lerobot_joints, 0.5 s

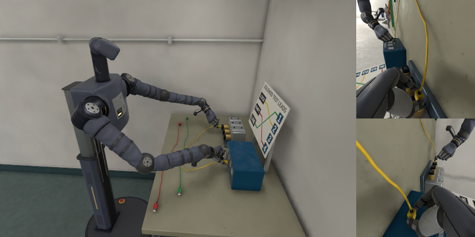R joints 49 9 -56 57 67 -33 -94, 700 34 58, 75 9 -65, -15 99 -5, 6, tips 18 33 124, 16 61 125, 7 45 63, -10 43 56, -22 41 51. L joints 46 45 -40 38 119 -59 -151, 669 456 57, 76 2 -65, 2 100 5, 5, tips 17 -33 124, 16 -61 125, 7 -45 63, -10 -43 56, -22 -41 51. Torso joints 787. Base. Camera 592 -987 856, -14 88 -46, 99 16 0
{"right_j1.pos": 49.4, "right_j2.pos": 8.7, "right_j3.pos": -55.5, "right_j4.pos": 57.0, "right_j5.pos": 67.1, "right_j6.pos": -33.4, "right_j7.pos": -93.9, "right_grip.pos": 6, "right_thumb_x.pos": 17.9, "right_thumb_y.pos": 32.6, "right_thumb_z.pos": 123.8, "right_index_x.pos": 16.4, "right_index_y.pos": 60.9, "right_index_z.pos": 125.2, "right_middle_x.pos": 6.5, "right_middle_y.pos": 45.3, "right_middle_z.pos": 63.1, "right_ring_x.pos": -10.0, "right_ring_y.pos": 43.0, "right_ring_z.pos": 55.7, "right_little_x.pos": -21.7, "right_little_y.pos": 41.3, "right_little_z.pos": 51.2, "left_j1.pos": 46.0, "left_j2.pos": 45.4, "left_j3.pos": -39.6, "left_j4.pos": 38.1, "left_j5.pos": 118.7, "left_j6.pos": -58.7, "left_j7.pos": -151.4, "left_grip.pos": 5, "left_thumb_x.pos": 17.5, "left_thumb_y.pos": -33.2, "left_thumb_z.pos": 124.1, "left_index_x.pos": 15.8, "left_index_y.pos": -61.5, "left_index_z.pos": 125.2, "left_middle_x.pos": 6.6, "left_middle_y.pos": -44.7, "left_middle_z.pos": 63.1, "left_ring_x.pos": -10.4, "left_ring_y.pos": -43.0, "left_ring_z.pos": 55.9, "left_little_x.pos": -21.9, "left_little_y.pos": -41.4, "left_little_z.pos": 51.1, "t1.pos": 787.1, "forward.pos": 0.0, "left.pos": 0.0, "turn_left.pos": 0.0}

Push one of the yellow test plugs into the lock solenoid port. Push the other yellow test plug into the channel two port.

{"right_j1.pos": 53.1, "right_j2.pos": 5.4, "right_j3.pos": -54.6, "right_j4.pos": 47.0, "right_j5.pos": 75.3, "right_j6.pos": -36.7, "right_j7.pos": -107.5, "right_grip.pos": 0, "right_thumb_x.pos": 19.0, "right_thumb_y.pos": 60.9, "right_thumb_z.pos": 111.8, "right_index_x.pos": 21.3, "right_index_y.pos": 32.0, "right_index_z.pos": 111.3, "right_middle_x.pos": 6.5, "right_middle_y.pos": 45.3, "right_middle_z.pos": 63.2, "right_ring_x.pos": -10.2, "right_ring_y.pos": 42.8, "right_ring_z.pos": 55.6, "right_little_x.pos": -21.3, "right_little_y.pos": 41.1, "right_little_z.pos": 51.9, "left_j1.pos": 57.2, "left_j2.pos": 37.4, "left_j3.pos": -41.8, "left_j4.pos": 16.6, "left_j5.pos": 115.3, "left_j6.pos": -66.8, "left_j7.pos": -162.8, "left_grip.pos": 0, "left_thumb_x.pos": 19.2, "left_thumb_y.pos": -62.1, "left_thumb_z.pos": 112.0, "left_index_x.pos": 21.1, "left_index_y.pos": -32.1, "left_index_z.pos": 111.3, "left_middle_x.pos": 6.6, "left_middle_y.pos": -44.7, "left_middle_z.pos": 63.0, "left_ring_x.pos": -10.7, "left_ring_y.pos": -42.5, "left_ring_z.pos": 56.1, "left_little_x.pos": -21.4, "left_little_y.pos": -41.1, "left_little_z.pos": 51.8, "t1.pos": 787.0, "forward.pos": -0.1, "left.pos": 0.0, "turn_left.pos": 0.0}
